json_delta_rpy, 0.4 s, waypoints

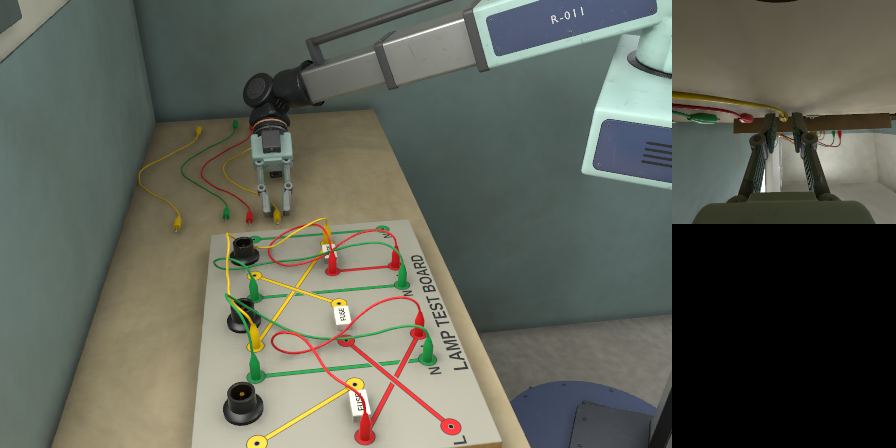R 624 193 -13, -45 69 -57, -84 -54 0, 21. Base. Camera 119 967 528, 38 -76 -53, -90 -44 -2

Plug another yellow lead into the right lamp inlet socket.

{"arm": {"position": {"x": 0.0, "y": 0.4, "z": -1.4}, "rotation": {"roll": -0.1, "pitch": 0.0, "yaw": 0.0}, "grip": 0.00}}
